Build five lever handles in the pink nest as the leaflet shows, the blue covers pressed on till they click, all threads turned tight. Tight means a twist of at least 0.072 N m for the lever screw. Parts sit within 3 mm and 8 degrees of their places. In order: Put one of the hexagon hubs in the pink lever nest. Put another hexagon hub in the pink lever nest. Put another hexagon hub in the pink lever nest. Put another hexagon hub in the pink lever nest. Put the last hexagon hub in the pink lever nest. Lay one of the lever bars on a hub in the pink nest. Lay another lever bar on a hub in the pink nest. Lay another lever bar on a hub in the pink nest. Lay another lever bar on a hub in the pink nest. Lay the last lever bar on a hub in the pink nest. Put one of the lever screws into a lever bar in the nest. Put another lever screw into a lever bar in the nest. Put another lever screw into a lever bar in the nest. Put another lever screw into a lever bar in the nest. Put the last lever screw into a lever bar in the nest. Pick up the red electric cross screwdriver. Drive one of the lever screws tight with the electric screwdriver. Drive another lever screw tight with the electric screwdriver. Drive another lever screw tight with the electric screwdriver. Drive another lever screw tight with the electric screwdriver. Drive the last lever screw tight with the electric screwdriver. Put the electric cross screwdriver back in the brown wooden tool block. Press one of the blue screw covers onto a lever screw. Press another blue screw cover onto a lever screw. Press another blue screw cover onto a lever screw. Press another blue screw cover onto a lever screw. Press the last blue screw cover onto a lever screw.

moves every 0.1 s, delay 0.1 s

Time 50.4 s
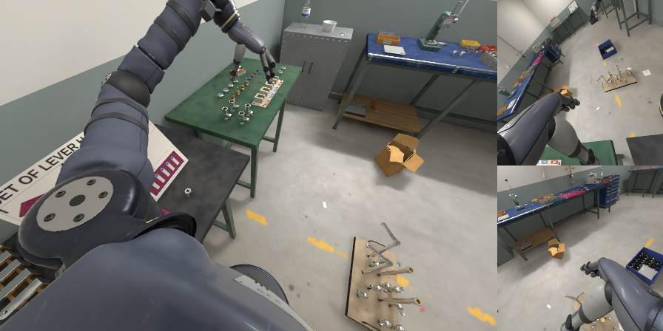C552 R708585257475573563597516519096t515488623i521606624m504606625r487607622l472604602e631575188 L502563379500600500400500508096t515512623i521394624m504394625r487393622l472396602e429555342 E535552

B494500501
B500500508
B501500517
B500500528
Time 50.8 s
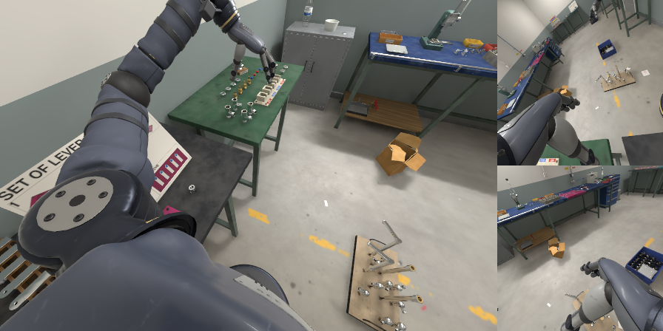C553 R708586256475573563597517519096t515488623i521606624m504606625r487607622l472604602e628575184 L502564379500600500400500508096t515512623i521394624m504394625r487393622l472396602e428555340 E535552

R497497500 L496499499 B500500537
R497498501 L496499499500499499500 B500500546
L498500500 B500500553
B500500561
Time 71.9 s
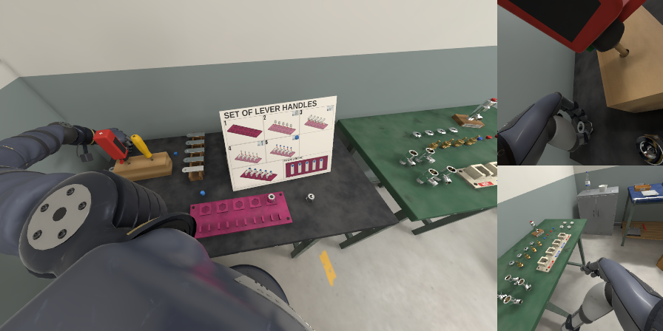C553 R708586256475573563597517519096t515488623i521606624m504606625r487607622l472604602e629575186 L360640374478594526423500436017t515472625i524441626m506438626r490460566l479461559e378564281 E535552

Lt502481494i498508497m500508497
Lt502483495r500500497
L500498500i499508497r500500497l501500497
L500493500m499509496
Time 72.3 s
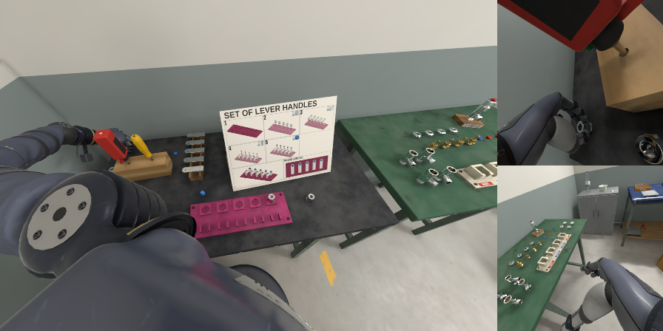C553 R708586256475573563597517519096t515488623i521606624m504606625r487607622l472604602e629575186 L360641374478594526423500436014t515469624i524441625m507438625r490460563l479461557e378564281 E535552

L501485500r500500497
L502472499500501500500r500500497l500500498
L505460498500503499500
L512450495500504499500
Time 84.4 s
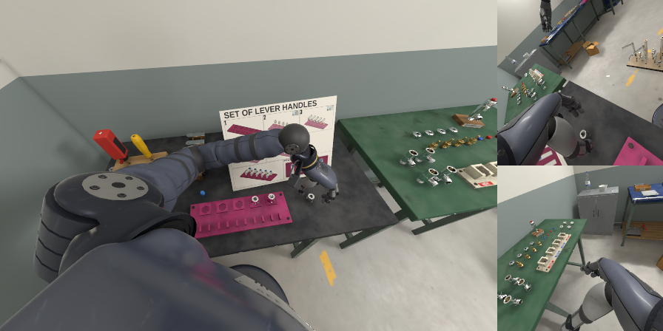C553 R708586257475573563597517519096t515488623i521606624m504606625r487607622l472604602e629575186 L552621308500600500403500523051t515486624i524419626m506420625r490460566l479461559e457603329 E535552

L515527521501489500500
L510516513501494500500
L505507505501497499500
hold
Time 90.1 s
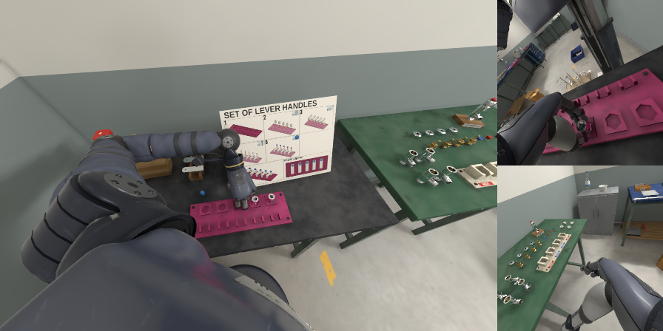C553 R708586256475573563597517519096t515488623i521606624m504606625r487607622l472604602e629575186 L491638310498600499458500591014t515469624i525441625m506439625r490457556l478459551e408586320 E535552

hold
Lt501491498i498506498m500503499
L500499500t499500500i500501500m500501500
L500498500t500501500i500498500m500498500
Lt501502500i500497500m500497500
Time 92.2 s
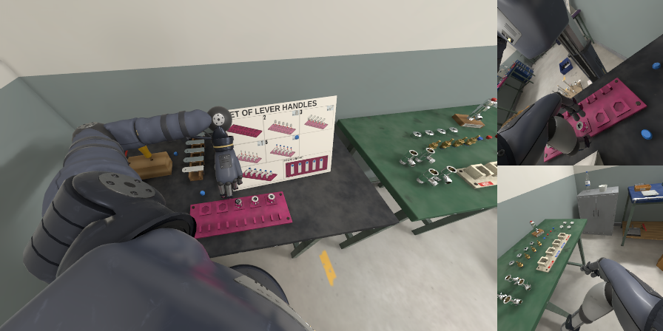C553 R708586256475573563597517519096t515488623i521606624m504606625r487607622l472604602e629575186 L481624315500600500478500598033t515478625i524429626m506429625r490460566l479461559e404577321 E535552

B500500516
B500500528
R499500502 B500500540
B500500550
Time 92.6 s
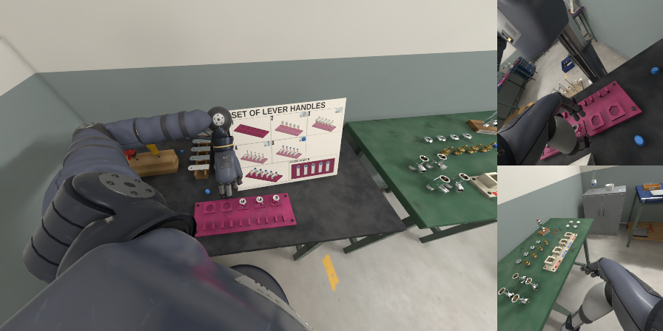C553 R708586257475573563597517519096t515488623i521606624m504606625r487607622l472604602e628575184 L481624315499600500478500598033t515478625i524429626m506429625r490460566l479461559e406577323 E535552

R499499502 B500500559
R499499502 L499500500 B500500566
B500500571
L499500500 B500500575
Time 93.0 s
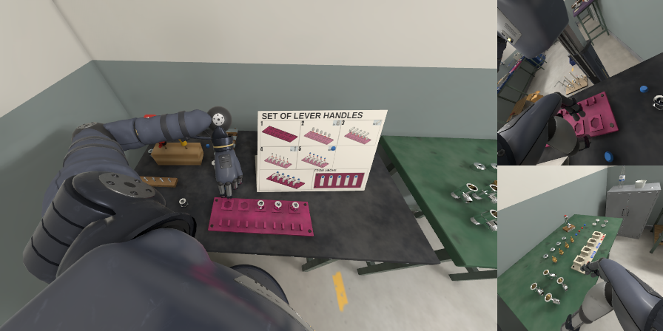C553 R707586257475573563597517519096t515488623i521606624m504606625r487607622l472604602e628575182 L481624315499600500478500598033t515478625i524429626m506429625r490460566l479461559e407577324 E535552

B500500578
B500500580
B500500579
B500500575
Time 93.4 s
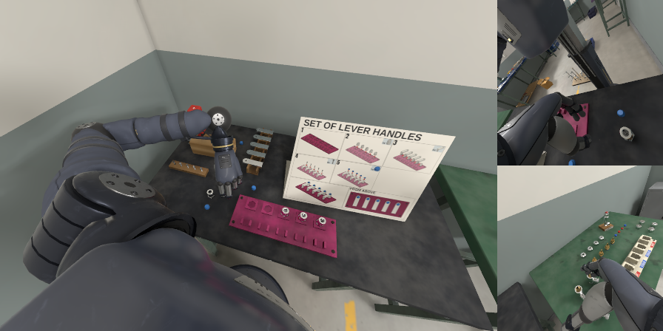C553 R707586257475573563597517519096t515488623i521606624m504606625r487607622l472604602e628575182 L481624315500600500478500598033t515478625i524429626m506429625r490460566l479461559e407577324 E535552

B500500570
B500500564
B500500557
B500500548
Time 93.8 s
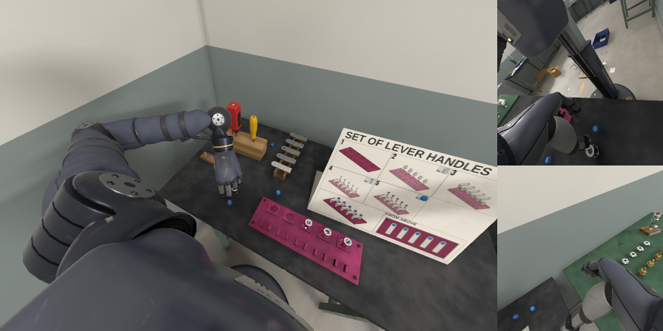C553 R707586257475573563597517519096t515488623i521606624m504606625r487607622l472604602e629575183 L481624315500600500478500598033t515478625i524429626m506429625r490460566l479461559e406577323 E535552

R500500499 B500500537
R501500498 B500500526
R501500497 B500500514
R501500497 L502500499
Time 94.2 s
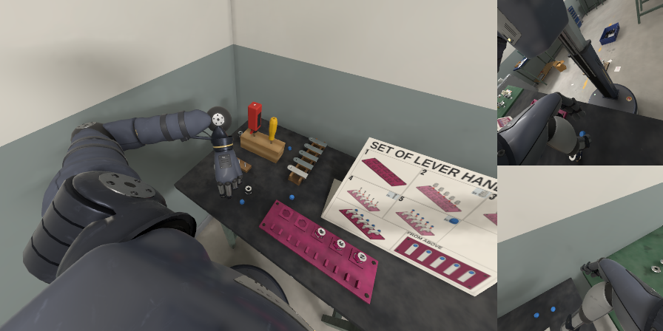C553 R708585257475573563597517519096t515488623i521606624m504606625r487607622l472604602e629575185 L481624315500600500478500598033t515478625i524429626m506429625r490460566l479461559e405577321 E535552

hold
hold
hold
hold
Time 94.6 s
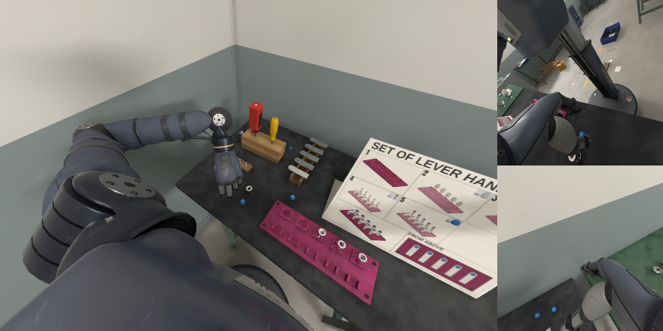C553 R708586256475573563597517519096t515488623i521606624m504606625r487607622l472604602e629574186 L481624315499600500478500598033t515478625i524429626m506429625r490460566l479461559e404577321 E535552

L504502502500498500500t500503500i500497500m500497500
L511504505500496500500t500510500i500490500m500490500
L521507510500494500500
L530510515500492500500
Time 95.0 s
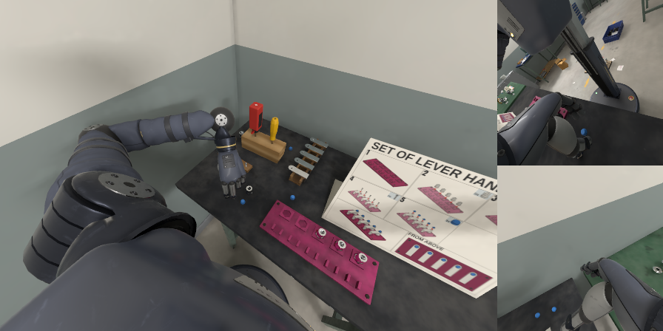C553 R708585257475573563597517519096t515488623i521606624m504606625r487607622l472604602e629575186 L484625317499600500474500597045t515483625i524423626m506423625r490460566l479461559e406579322 E535552

L534513516500490500500
L532513515501489499500
L523510511501492499500
L514506507501496500500
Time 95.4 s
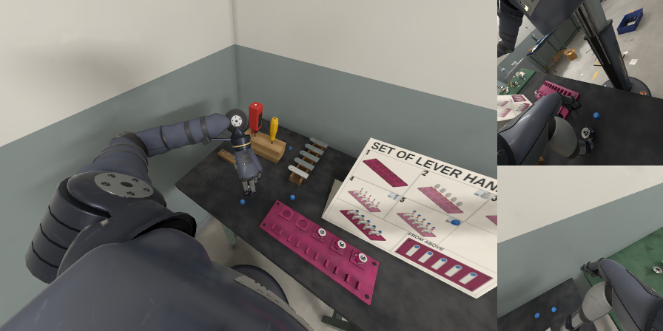C553 R708586256475573563597517519096t515488623i521606624m504606625r487607622l472604602e629574185 L498630323500600500461500592053t515487625i524419626m506419625r490460566l479461559e416588325 E535552

L507503503500498500500
L502501501
hold
hold
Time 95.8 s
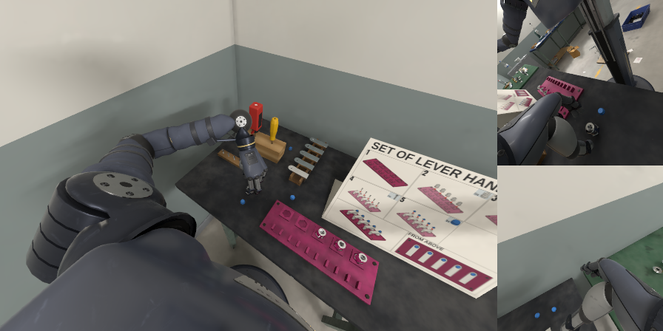C553 R708586256475573563597517519096t515488623i521606624m504606625r487607622l472604602e629575186 L501632325500600500458500591053t515487625i524419626m506419625r490460566l479461559e420591326 E535552

hold
L499502500t500494500i500504500m500504500
L499506500t500493500i500505500m500505500
L499510499i500505500m500505500
L499512499t500495500i500506500m500505500
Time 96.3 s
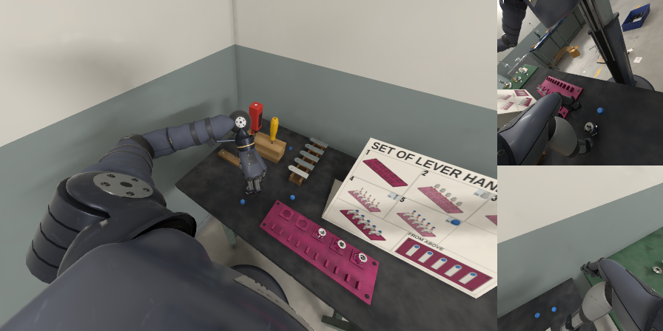C553 R708586256475573563597517519096t515488623i521606624m504606625r487607622l472604602e629575186 L500633325500600500458500591046t515483625i524422626m506422625r490460566l479461559e419591326 E535552

L499513500t500496500i500506500m500505500
L499513500t500496500i500506500m500505500
L500510500t500495500i500506500m500505500
L500507500t500495500i500506500m500505500
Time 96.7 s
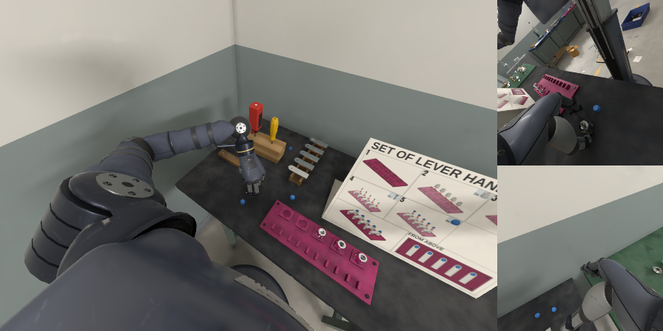C553 R708586257475573563597517519096t515488623i521606624m504606625r487607622l472604602e629575186 L500638325500600500458500591034t515478625i524429626m506428625r490460566l479461559e419592325 E535552

Lt500495500i500506500m500505500
Lt500495500i500506500m500505500
Lt500495500i500506500m500505500
L500500500t500495500i500506500m500505500
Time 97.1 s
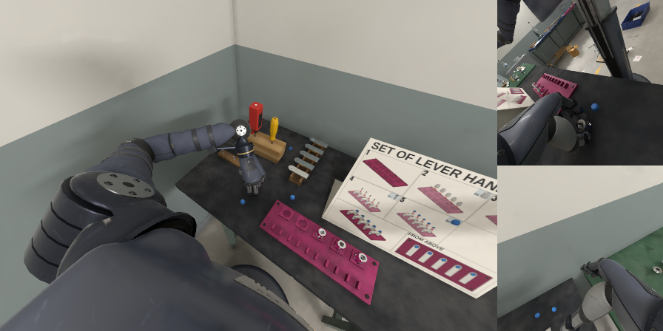C553 R708586257475573563597517519096t515488623i521606624m504606625r487607622l472604602e629575186 L500640325500600500458500591022t515472625i524436626m506434625r490460566l479461559e419593324 E535552

Li500502500m500505500
Lt500494498i499503499m500502499
Lt501488496i499506498m500504498r500500497l500500498
Lt501482494i498509497m500507496
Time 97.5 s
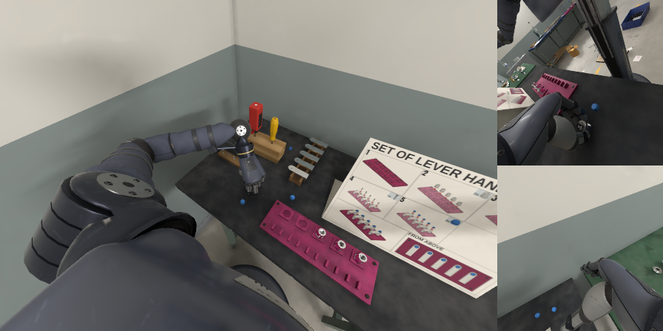C553 R708586257475573563597517519096t515488623i521606624m504606625r487607622l472604602e629575186 L500640325500600500458500591016t515470625i524439626m506437626r490460566l479461559e419593324 E535552

Lt501482494m500508496r500500497l501500497
Li498510496m499509496r500500497
L500499500r500500497l501499498
L500494500i499509497r500500497l500500498
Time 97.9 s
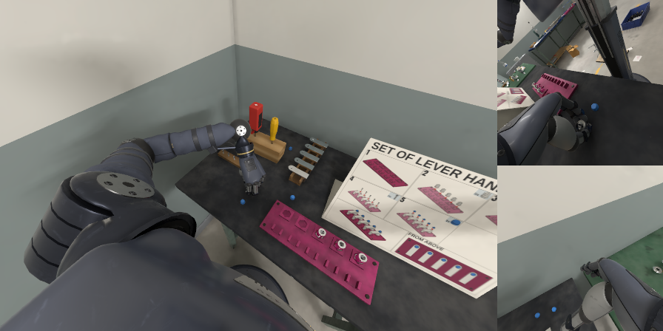C553 R708586256475573563597517519096t515488623i521606624m504606625r487607622l472604602e629575186 L500640325500600500458500591014t515468624i524440626m506437625r490460563l479461556e419593324 E535552

L502489498501501500500r500500497l500500498
L512486491501505500500
L524485482500508500500r500499497l500499498
L536485475499510500500
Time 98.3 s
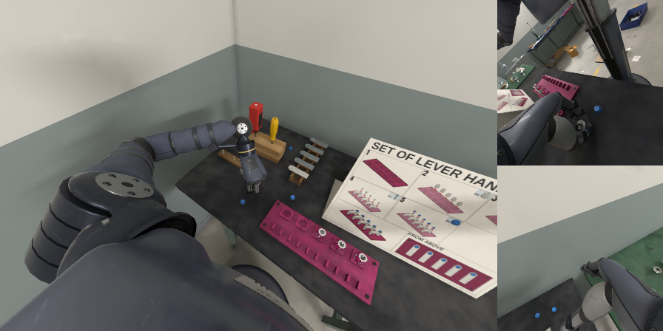C553 R708585256475573563597517519096t515488623i521606624m504606625r487607622l472604602e629575186 L502636323500600501461499592013t515468624i524441625m505437625r490460559l479460554e422593326 E535552

L543485470500511500500
L547488468500512500500r500499499l500499498
L548491467500512500500
L547497467500513500500
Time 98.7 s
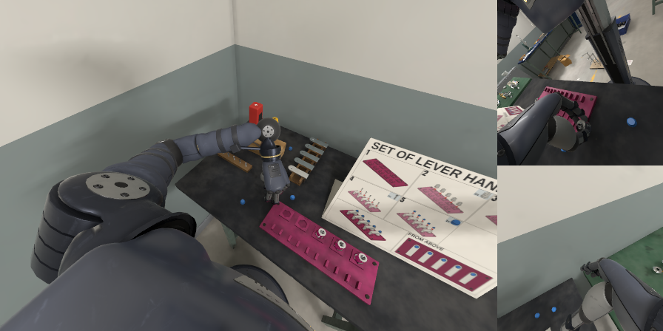C553 R708586256475573563597517519096t515488623i521606624m504606625r487607622l472604602e629575186 L519631311500600500477500597013t515468624i524441625m505437625r490459557l478459552e442599330 E535552

L545503467500513500500t502483495r499499499
L539508470499511499500
L531510476500509499500
L521508484500507499500
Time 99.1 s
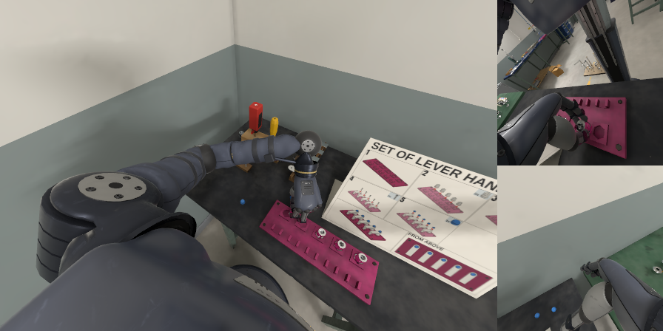C553 R708586256475573563597517519096t515488623i521606624m504606625r487607622l472604602e629575186 L539631298499600500495500600013t515468624i524441625m505437625r490458556l478458551e466603328 E535552

L513505491
L506502496500501500500
hold
hold
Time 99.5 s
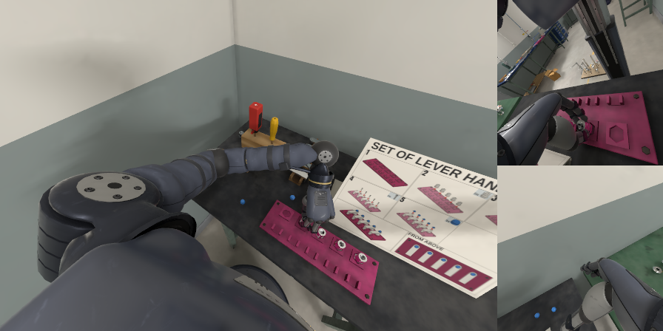C553 R708586256475573563597517519096t515488623i521606624m504606625r487607622l472604602e629575186 L546634293499600500502500600013t515468624i524441625m505437625r490458556l478458551e475604326 E535552

L499500500500500499500
hold
hold
L499500501499498500500
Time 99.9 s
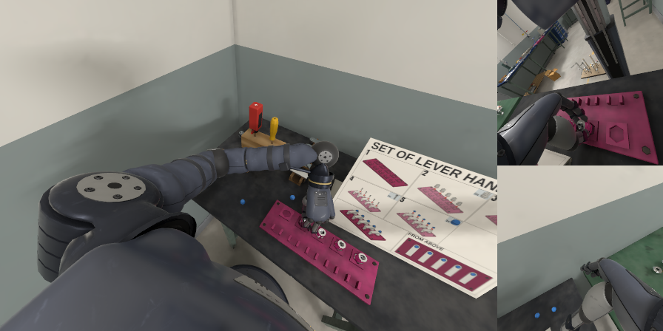C553 R708586256475573563597517519096t515488623i521606624m504606625r487607622l472604602e629575186 L546634293500600500502500600013t515468624i524441625m505437625r490458556l478458551e474604326 E535552

L499501502498496499500
L499502501
L499504500499499500500
L499504500
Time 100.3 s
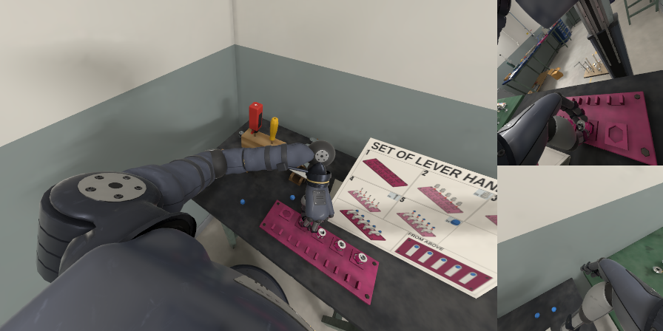C553 R708586256475573563597517519096t515488623i521606624m504606625r487607622l472604602e629575186 L545635293501600498498502600013t515468624i524441625m505437625r490458556l478458551e473605326 E535552

L500504500
L500504500
L500504500
hold
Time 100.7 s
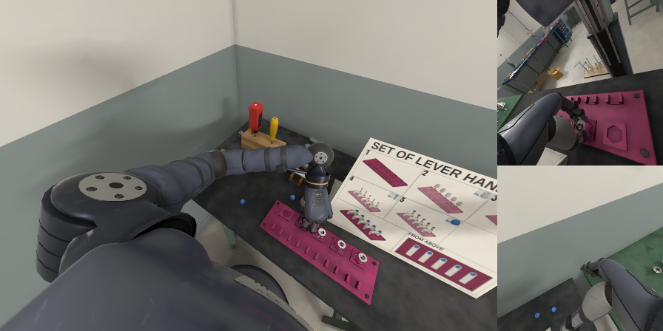C553 R708586257475573563597517519096t515488623i521606624m504606625r487607622l472604602e629575186 L545637293500600498498502600013t515468624i524441625m505437625r490458556l478458551e472605325 E535552

L500501500
hold
Li497509496m501510496r500499500
Lt502487496i498507497m500507497
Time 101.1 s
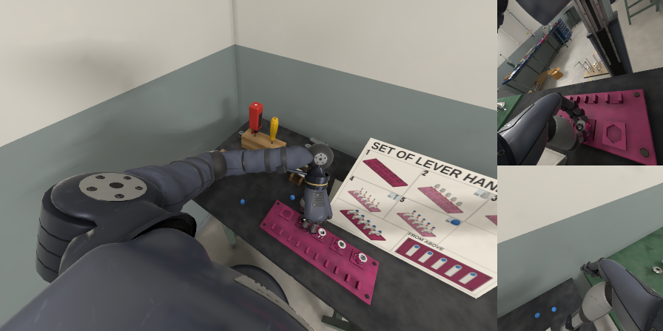C553 R708586257475573563597517519096t515488623i521606624m504606625r487607622l472604602e629575186 L545638293501600498498502600013t515468624i524441625m505437625r490458556l478458551e472606325 E535552

L499499500t501496499i500502499m500502499
Lt500501500i501499500m499499500r500501500
Lt500502500i500498500m500498500
L500498500t500503500i500497500m500497500
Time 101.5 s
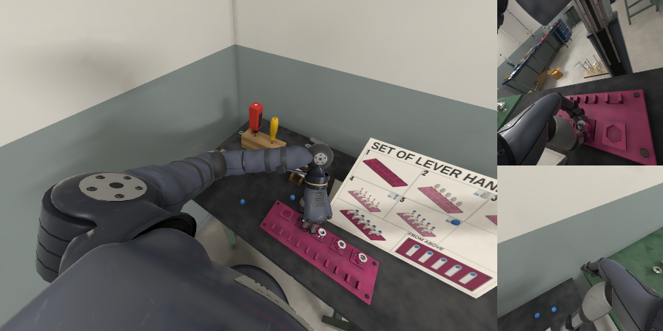C553 R708586256475573563597517519096t515488623i521606624m504606625r487607622l472604602e629575186 L545637293501600498498502600017t515470625i525440625m505436625r490458556l478458551e472606325 E535552

Lt500503500i500496500m500496500
L500497500t500511500i500486500m500489500r500500503l500501503
L500493500t500515500i500482500m500484500r500501504
L499487501500499500500i499485500m501489500r500501507l501502506
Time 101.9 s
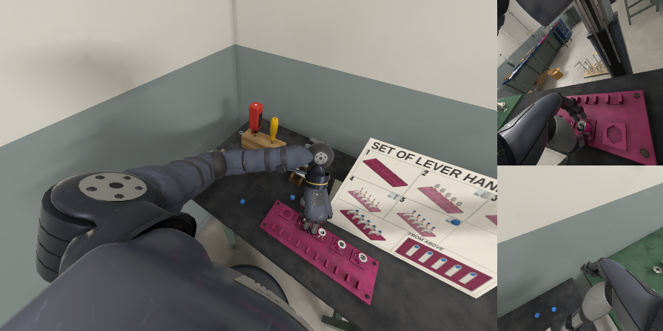C553 R708586256475573563597517519096t515488623i521606624m504606625r487607622l472604602e629575186 L545636293500600498498502600032t515477625i525430625m505428625r490458558l478459552e472605325 E535552

L497479506500494500500l501501503
L492474513500489500500r500501504e486489511
L482474525500485500500r500500502l500500502
L471476537500482500500t500501500r500500502
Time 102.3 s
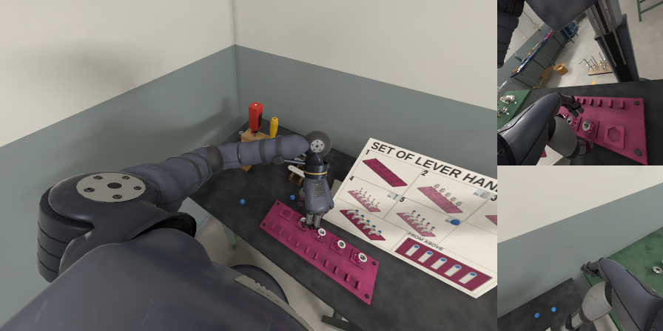C553 R708586257475573563597517519096t515488623i521606624m504606625r487607622l472604602e629575186 L543627297501600498487502599052t515487625i524419625m506420625r490460564l479460556e470603328 E535552

L463481544500482500500
L459487546500483500500r500500501l500500502
L458492546500483501500
L458495545500484501500
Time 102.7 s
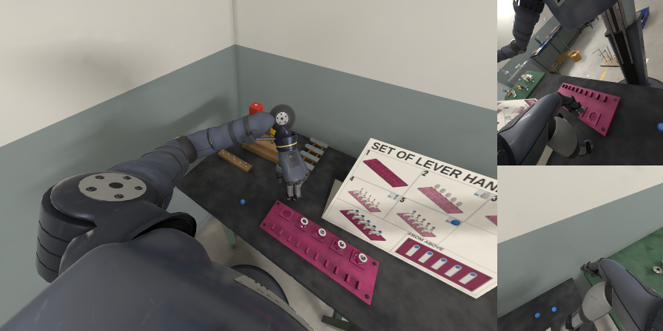C553 R708586256475573563597517519096t515488623i521606624m504606625r487607622l472604602e629575186 L527620316502600499461502592052t515487625i524419625m506420625r490460566l478461559e449597332 E535552

L458498545500484501500
L458500546500484500500l501500500
L459501548501484500500
L460502548501483501500
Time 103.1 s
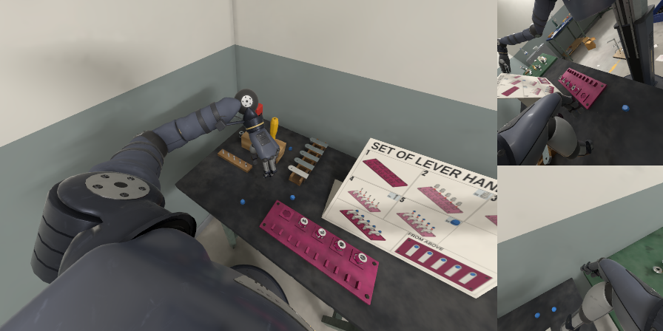C553 R708586256475573563597517519096t515488623i521606624m504606625r487607622l472604602e629575186 L508619336502600499440502580052t515487625i524419625m506420625r490460566l479461559e428591330 E535552

L461503549500483501500
L463503550500482501500
L466504552501481501500
L468504554501481501500e491489499
